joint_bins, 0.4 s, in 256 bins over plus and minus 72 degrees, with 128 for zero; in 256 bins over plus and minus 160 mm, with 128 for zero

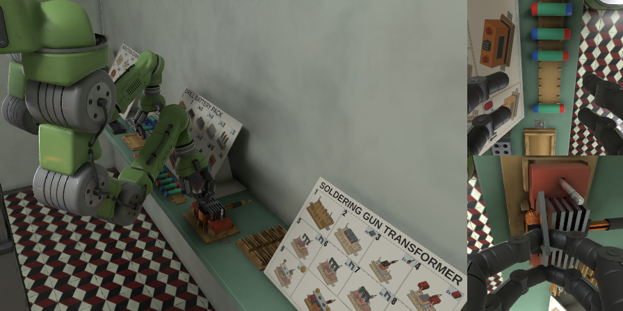R joints -39 -11 46 78 99 146 149, 441 -22 102, 22 -27 -94, 98 7 21, 0, tips 19 -7 144, 18 6 144, -18 5 142, -18 -4 142. L joints 25 -15 68 65 107 162 82, 442 369 154, 0 0 -100, -100 1 0, 66, tips 18 41 146, 18 -41 146, -18 -41 146, -18 41 147. Torso joints 744. Base. Camera -44 -915 787, 49 74 -47, 85 -52 6

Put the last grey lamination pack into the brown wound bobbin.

133 126 127 134 136 127 128 0 128 128 128 128 128 128 128 128 128 128 128 128 128 128 128 128 128 128 128 134 128 128 128 128 128 128 128 128 128 128 128 128 128 128 128 128
